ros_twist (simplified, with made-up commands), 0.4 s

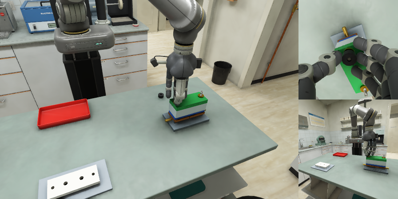R 631 300 137, 0 0 -100, -92 39 0, 23, tips 0 -22 176, 30 17 177, 0 24 179, -30 17 177. Base. Camera 1121 -7 545, -74 30 -60, 36 93 2

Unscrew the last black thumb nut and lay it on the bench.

twist: {linear: {x: -0.002, y: 0.000, z: 0.001}, angular: {x: 0.00, y: 0.00, z: -0.54}}
gripper: {position: 0.033}
thumb: {thumb_x: 0.000, thumb_y: -0.019, thumb_z: 0.001}
index: {index_x: 0.000, index_y: 0.013, index_z: 0.000}
middle: {middle_x: 0.000, middle_y: 0.019, middle_z: -0.002}
ring: {ring_x: 0.000, ring_y: 0.013, ring_z: 0.000}
cmd_vel: {linear: {x: 0.000, y: 0.000}, angular: {z: 0.000}}
